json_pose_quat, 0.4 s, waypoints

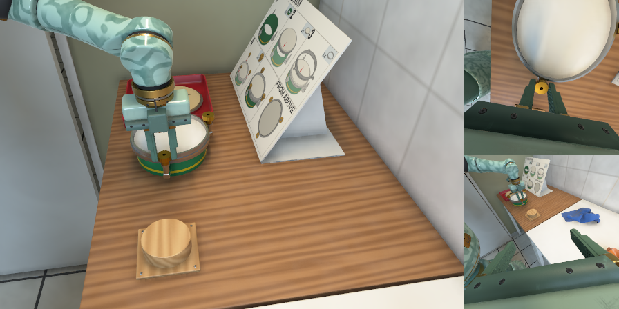R 361 -187 276, 35 81 -47, 94 -34 11, 110. L 431 405 75, 1 1 -100, 98 21 1, 25. Base. Camera 570 -143 504, -1 79 -62, 100 2 0
{"right": {"position": [0.361, -0.187, 0.276], "rotation": [0.256, -0.684, -0.516, -0.446], "gripper": 0.110}, "left": {"position": [0.431, 0.405, 0.075], "rotation": [0.001, 0.628, 0.778, 0.006], "gripper": 0.025}, "base": [0.000, 0.000, 0.000]}

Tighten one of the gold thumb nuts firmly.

{"left": {"rotation": [-0.003, 0.900, 0.436, 0.005], "gripper": 0.015}}
